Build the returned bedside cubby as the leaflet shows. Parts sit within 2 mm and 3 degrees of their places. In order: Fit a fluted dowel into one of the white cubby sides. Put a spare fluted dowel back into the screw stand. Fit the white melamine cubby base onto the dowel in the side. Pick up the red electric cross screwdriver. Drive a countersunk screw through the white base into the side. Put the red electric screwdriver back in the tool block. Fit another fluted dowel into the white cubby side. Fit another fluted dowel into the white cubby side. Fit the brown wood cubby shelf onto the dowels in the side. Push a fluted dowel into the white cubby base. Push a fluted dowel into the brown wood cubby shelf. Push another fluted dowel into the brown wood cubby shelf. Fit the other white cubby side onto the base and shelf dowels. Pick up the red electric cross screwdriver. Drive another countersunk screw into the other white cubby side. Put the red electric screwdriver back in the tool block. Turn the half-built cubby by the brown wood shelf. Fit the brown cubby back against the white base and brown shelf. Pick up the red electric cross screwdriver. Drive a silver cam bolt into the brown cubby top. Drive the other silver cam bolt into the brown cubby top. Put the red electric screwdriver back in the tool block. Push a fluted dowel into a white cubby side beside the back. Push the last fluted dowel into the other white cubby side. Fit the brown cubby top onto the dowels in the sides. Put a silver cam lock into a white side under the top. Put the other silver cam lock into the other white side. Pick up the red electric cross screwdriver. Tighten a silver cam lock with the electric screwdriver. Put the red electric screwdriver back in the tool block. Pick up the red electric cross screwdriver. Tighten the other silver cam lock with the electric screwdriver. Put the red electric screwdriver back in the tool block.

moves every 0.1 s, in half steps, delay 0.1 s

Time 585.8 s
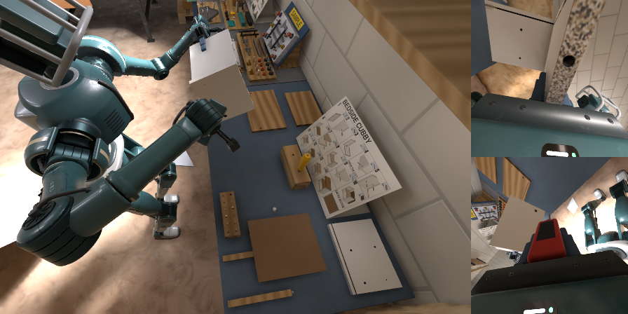C558 R484625358506585552462550422042e433586272 L472630456515500401465406495016e406673489

R507486484467484455500
R509484484467484455500
R509482486467484455500e490486506
R509480486468484457500e491490504
R509480484468484457500e489486504
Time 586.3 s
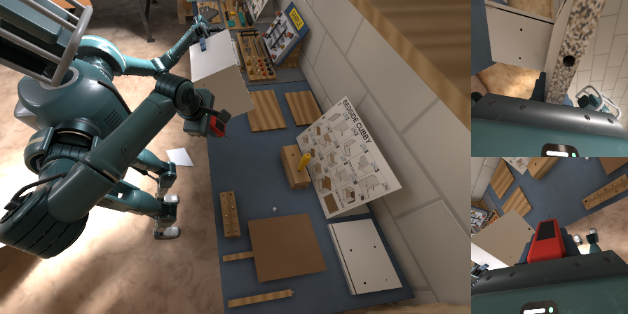C558 R487622354534589530490535407042e430582273 L472630456515500401465406495016e406673489

R509478486467484455500e494492500
R507478486467484455500e494494500
R508478488469486461500
R504480490473488465500e496496500
R503486492481490473500e500506496
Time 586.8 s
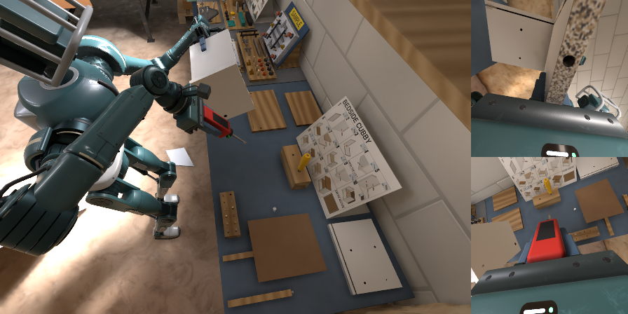C558 R489617351564575513512507401042e428579273 L472630456515500401465406495016e406673489

R502490495489494483500e505510496
R499494498494496491500
hold
hold
B501500500
B508498500
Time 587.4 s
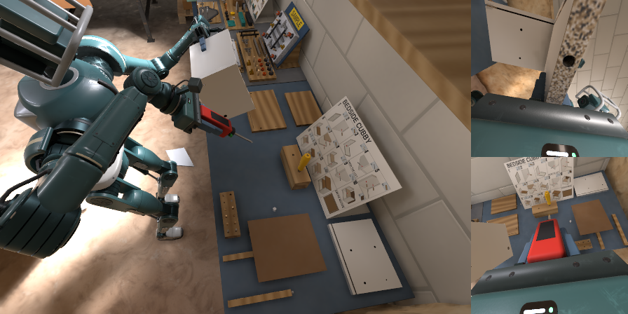C558 R490616351570571511516500401042e428581273 L472630456515500401465406495016e406673489

B520493500
R504500499 B533487499
B544483499
B552481499
B556480499
